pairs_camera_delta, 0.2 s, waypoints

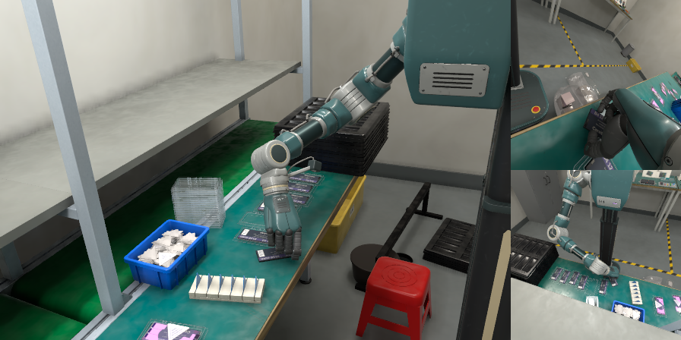R 80 189 1010, 6 91 42, 18 40 -90, 23, tips 17 20 106, 17 72 107, 6 44 72, -10 40 63, -21 39 57. Base. Camera 598, -6 -91 -42

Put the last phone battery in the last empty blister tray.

position x=-1 y=-7 z=-4 grip=-15 thumb thumb_x=+1 thumb_y=+10 thumb_z=-2 index index_x=+2 index_y=-11 index_z=-3 middle middle_x=+0 middle_y=+0 middle_z=-3 ring ring_x=+0 ring_y=+0 ring_z=-2 little little_x=+1 little_y=+1 little_z=-2
